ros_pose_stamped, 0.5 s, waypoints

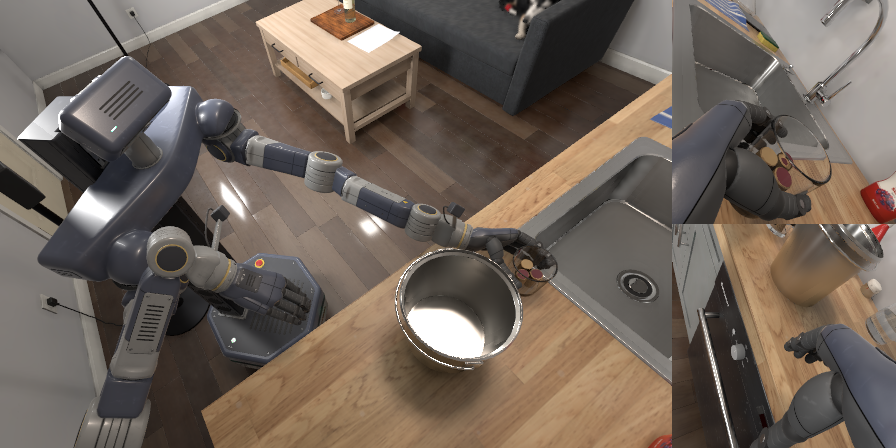R 363 -227 100, 0 0 -100, 100 0 0, 96, tips 15 -12 123, 21 106 124, 4 106 125, -13 107 122, -28 104 102. L 857 -85 60, 63 -75 -18, -77 -64 0, 69, tips 15 -7 125, 21 -91 126, 4 -92 126, -13 -91 121, -28 -91 108. Camera 609 -433 728, -21 52 -83, 97 19 -13
right_pose: {position: {x: 0.3631, y: -0.2275, z: 0.1004}, orientation: {x: -0.707, y: -0.707, z: 0.000, w: 0.001}}
right_gripper: {position: 0.0960}
right_thumb: {thumb_x: 0.0149, thumb_y: -0.0120, thumb_z: 0.1231}
right_index: {index_x: 0.0211, index_y: 0.1056, index_z: 0.1242}
right_middle: {middle_x: 0.0039, middle_y: 0.1063, middle_z: 0.1253}
right_ring: {ring_x: -0.0126, ring_y: 0.1067, ring_z: 0.1216}
right_little: {little_x: -0.0282, little_y: 0.1043, little_z: 0.1022}
left_pose: {position: {x: 0.8572, y: -0.0848, z: 0.0597}, orientation: {x: 0.695, y: -0.325, z: 0.582, w: 0.270}}
left_gripper: {position: 0.0689}
left_thumb: {thumb_x: 0.0154, thumb_y: -0.0075, thumb_z: 0.1253}
left_index: {index_x: 0.0205, index_y: -0.0910, index_z: 0.1256}
left_middle: {middle_x: 0.0040, middle_y: -0.0918, middle_z: 0.1256}
left_ring: {ring_x: -0.0125, ring_y: -0.0910, ring_z: 0.1213}
left_little: {little_x: -0.0278, little_y: -0.0909, little_z: 0.1083}

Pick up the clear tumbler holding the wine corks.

right_pose: {position: {x: 0.3631, y: -0.2274, z: 0.1004}, orientation: {x: -0.707, y: -0.707, z: 0.000, w: 0.000}}
left_pose: {position: {x: 0.8503, y: -0.0790, z: 0.1051}, orientation: {x: 0.695, y: -0.325, z: 0.582, w: 0.270}}
left_gripper: {position: 0.0539}
left_thumb: {thumb_x: 0.0161, thumb_y: -0.0252, thumb_z: 0.1245}
left_index: {index_x: 0.0205, index_y: -0.0797, index_z: 0.1259}
left_middle: {middle_x: 0.0042, middle_y: -0.0889, middle_z: 0.1256}
left_ring: {ring_x: -0.0124, ring_y: -0.0887, ring_z: 0.1214}
left_little: {little_x: -0.0278, little_y: -0.0911, little_z: 0.1082}
